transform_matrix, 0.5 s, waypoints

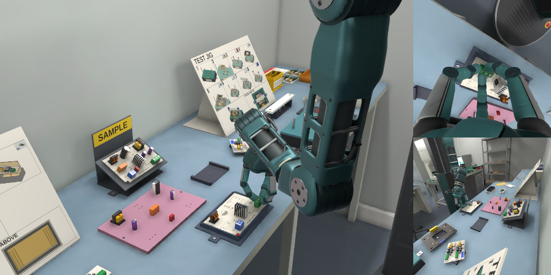R 351 -179 46, 0 0 -100, -21 98 0, 9, tips 0 -11 151, 12 7 152, -12 7 152. Base. Camera -229 600 692, 63 -63 -44, -71 -71 0
matrix: -0.978 -0.210 -0.001 0.351 -0.210 0.978 -0.003 -0.179 0.001 -0.003 -1.000 0.046; gripper: 0.009; thumb: 0.000 -0.011 0.151; index: 0.012 0.007 0.152; middle: -0.012 0.007 0.152
base: 0.000 0.000 0.000

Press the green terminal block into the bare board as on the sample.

matrix: -0.976 -0.217 -0.004 0.352 -0.217 0.976 0.029 -0.180 -0.002 0.029 -1.000 0.037; gripper: 0.006; thumb: 0.000 0.004 0.142; index: -0.014 -0.005 0.135; middle: 0.014 -0.005 0.135
